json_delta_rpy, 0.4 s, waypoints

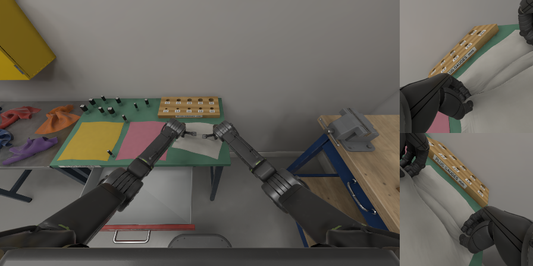R 615 -85 831, 0 0 -100, 100 1 0, 6, tips 14 34 101, 18 50 104, 4 54 104, -10 52 103, -23 53 92. L 628 91 832, 0 0 -100, -100 -1 0, 6, tips 14 -36 101, 18 -49 104, 4 -58 104, -11 -55 102, -23 -57 92. Base. Head 0 52. Camera 130 0 1496, 61 0 -79, 0 -100 0

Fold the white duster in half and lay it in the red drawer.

{"right": {"position": {"x": 1.1, "y": 0.0, "z": -0.7}, "grip": 0.05, "thumb": {"thumb_x": -1.0, "thumb_y": -2.5, "thumb_z": 1.0}, "index": {"index_x": 0.1, "index_y": -2.3, "index_z": 0.1}, "middle": {"middle_x": 0.0, "middle_y": -2.5, "middle_z": -0.1}, "ring": {"ring_x": 0.0, "ring_y": -4.0, "ring_z": -0.5}, "little": {"little_x": 0.0, "little_y": -3.5, "little_z": 0.0}}, "left": {"position": {"x": 4.0, "y": 0.9, "z": -1.0}, "rotation": {"roll": 0.0, "pitch": -0.1, "yaw": 0.0}, "grip": 0.00, "thumb": {"thumb_x": -0.1, "thumb_y": -3.2, "thumb_z": 0.2}, "index": {"index_x": -0.5, "index_y": 3.0, "index_z": -1.0}, "middle": {"middle_x": 0.0, "middle_y": 0.7, "middle_z": 0.0}, "ring": {"ring_x": 0.0, "ring_y": 3.0, "ring_z": 0.0}, "little": {"little_x": -0.2, "little_y": 3.9, "little_z": 0.0}}, "base": {"forward": -0.1, "left": 0.0, "turn_left": 0.0}, "head": {"pan": -0.1, "tilt": 0.0}}
